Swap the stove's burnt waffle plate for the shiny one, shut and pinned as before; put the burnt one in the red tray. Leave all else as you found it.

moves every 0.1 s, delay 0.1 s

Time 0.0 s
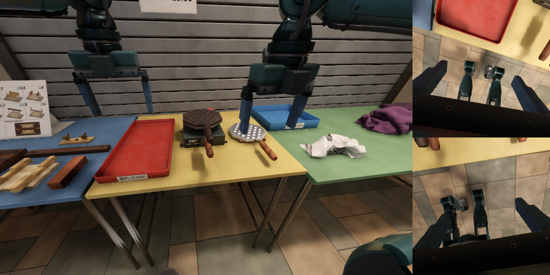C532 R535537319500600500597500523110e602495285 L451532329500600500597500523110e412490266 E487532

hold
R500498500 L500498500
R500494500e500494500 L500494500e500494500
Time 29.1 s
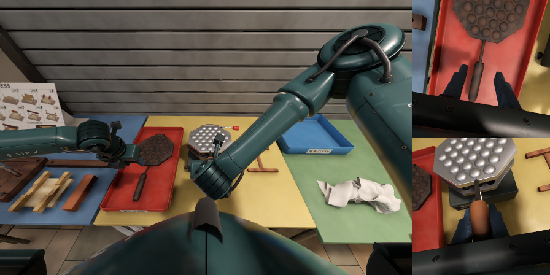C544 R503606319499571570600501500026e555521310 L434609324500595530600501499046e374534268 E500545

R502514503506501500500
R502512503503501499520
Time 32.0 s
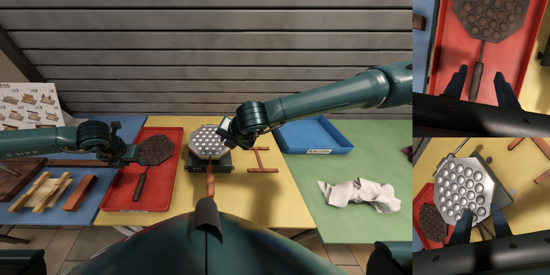C544 R521594340487588547583535457032e597518298 L434609324500596530600501499046e374534268 E500545

R516500521493511513500
R516501521492511513500
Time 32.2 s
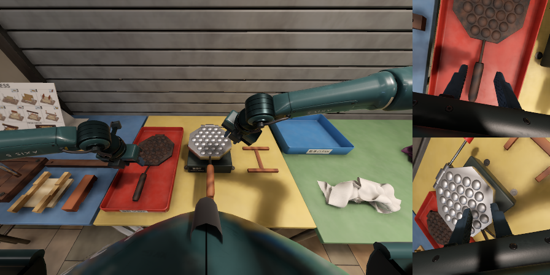C544 R524593345482589543575540448032e602521296 L434609324500596530600501499046e374534268 E500545

R516503521492512513500
R515504522493512512500
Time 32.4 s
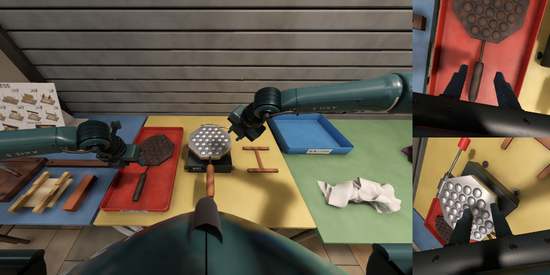C544 R528594349477589539566544439032e605523294 L434609324500596530600501499046e374534268 E500545

R515505522493512512500
R514506522493512513500
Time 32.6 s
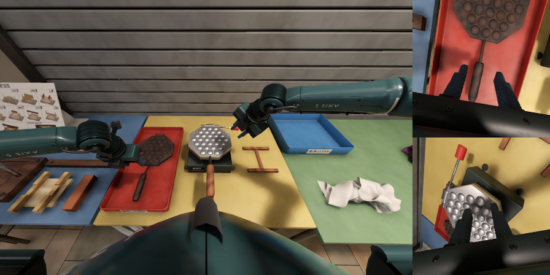C544 R531595354473589536556545430032e607526293 L434609324500596530600501499046e374534268 E500545

R514508523493511513500e505512498
R514510523493511512500e502512500
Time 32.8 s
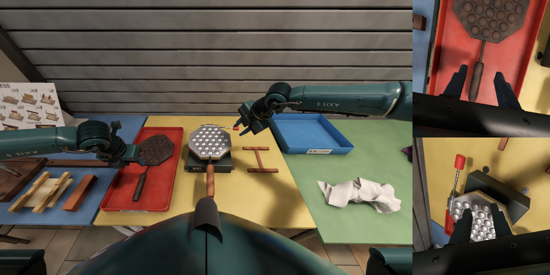C544 R534597360467588534545546423032e608529293 L434609324500595530600501499046e374534268 E500545

R513511523493512512500e501516501
R512512523493512513500e500516501
